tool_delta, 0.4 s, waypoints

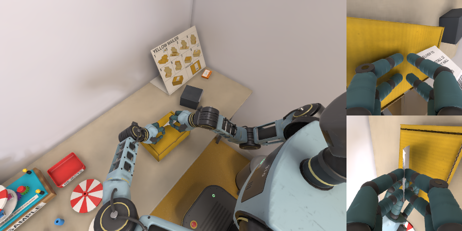R 25 647 443, -52 74 43, 58 68 -45, 0, tips 19 -6 131, 19 5 131, -19 4 130, -19 -8 130. L -49 723 428, 44 74 51, 49 -67 56, 4, tips 19 11 131, 19 -9 130, -19 -10 131, -19 11 131. Base. Camera 1595, 2 80 60, 100 -3 0

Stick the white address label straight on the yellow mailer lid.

R500494494514499501500t500510496i500485493m500487493r500513494 L500495505500500499523t500500500i500477505m500487504r500500500 B500500500
